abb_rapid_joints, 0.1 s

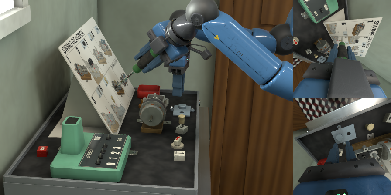R joints -8 28 78 0 -105 13, 592 -140 68, 0 0 -100, 7 100 0, 25. L joints -1 19 109 20 -84 69, 652 135 238, 66 -34 -67, 59 -31 74, 30. Torso joints 845. Base. Camera 428 1333 596, 17 -92 -35, -98 -18 2
T_ROB_R: MoveAbsJ [-8.4,27.6,77.5,0.1,-105.0,12.7], vmax, fine, tool0;
T_ROB_R: g_MoveTo 24.5;
T_ROB_L: MoveAbsJ [-0.6,19.2,109.4,19.7,-84.3,69.2], vmax, fine, tool0;
T_ROB_L: g_MoveTo 29.7;
Set_torso [845.0];
Set_base [0.0,0.0,0.0];

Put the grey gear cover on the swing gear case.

T_ROB_R: MoveAbsJ [-8.3,27.0,79.1,0.0,-106.0,34.5], vmax, fine, tool0;
T_ROB_R: g_MoveTo 27.5;
T_ROB_L: MoveAbsJ [-0.6,19.1,109.5,19.7,-84.3,69.2], vmax, fine, tool0;
T_ROB_L: g_MoveTo 0.0;
Set_base [0.0,0.1,0.0];
